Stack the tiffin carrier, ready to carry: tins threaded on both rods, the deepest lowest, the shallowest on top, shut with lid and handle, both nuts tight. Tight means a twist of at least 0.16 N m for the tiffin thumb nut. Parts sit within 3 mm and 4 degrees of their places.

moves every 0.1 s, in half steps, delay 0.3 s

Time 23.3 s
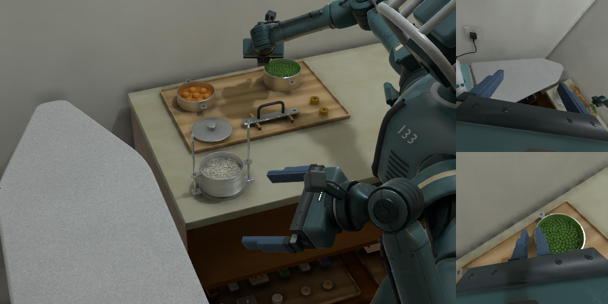C538 R516786727504568573600499495016e578716664 L503696459419540542533471590110e571735400

R500516500
R500534500
R500536500
R500530500
R500522500
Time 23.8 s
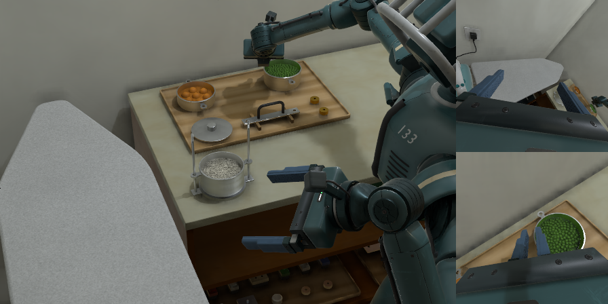C538 R516787727504568573600499496016e577717664 L503696459419540542533471590110e571735400

R500512500
hold
R500502500
R500500500500500500484
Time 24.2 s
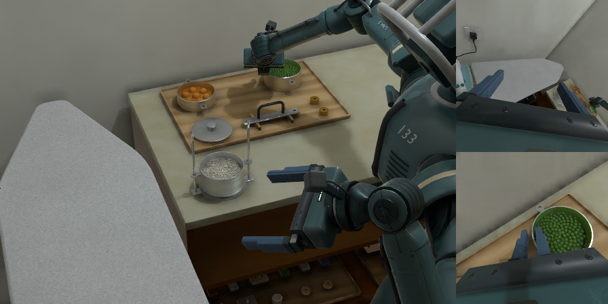C538 R516794727504568573600499495016e574719663 L503696459419540542533471590110e571735400

hold
hold
hold
hold
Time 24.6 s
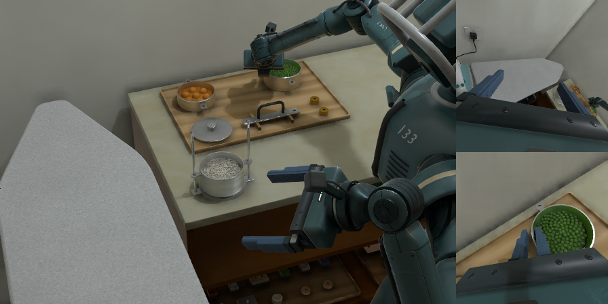C538 R516795727504568573600499496012e574719663 L503696459419540542533471590110e571735400

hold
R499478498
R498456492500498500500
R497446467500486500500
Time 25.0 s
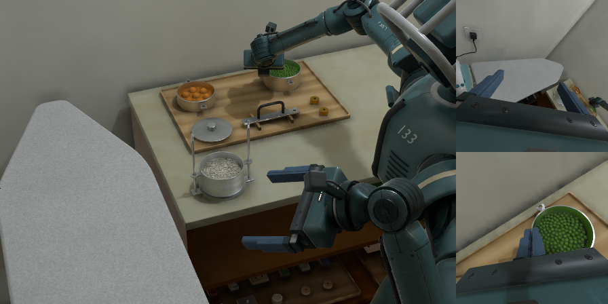C538 R516795727504568573600499496004e574719663 L503696459419540542533471590110e571735400

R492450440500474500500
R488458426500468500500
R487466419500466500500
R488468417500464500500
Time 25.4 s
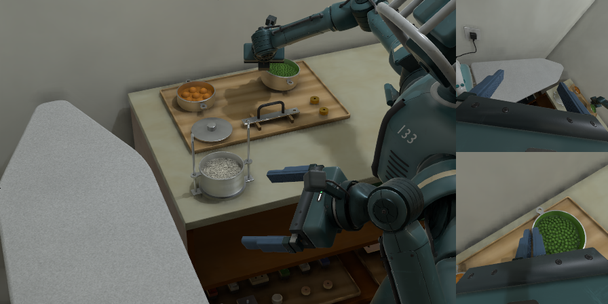C538 R515787724500568573600499500006e580717664 L503696459419540542533471590110e571735400

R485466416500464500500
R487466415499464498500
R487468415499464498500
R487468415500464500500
